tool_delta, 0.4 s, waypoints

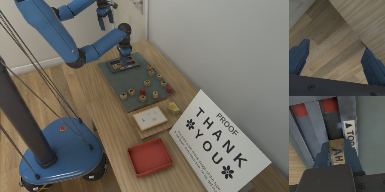R -131 761 1081, -11 99 8, 44 12 -89, 27. L -252 657 1365, 9 100 3, -44 7 -89, 94. Camera 817, 0 70 72, 100 0 0

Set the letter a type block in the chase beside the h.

R498498507489501501473 L500500500
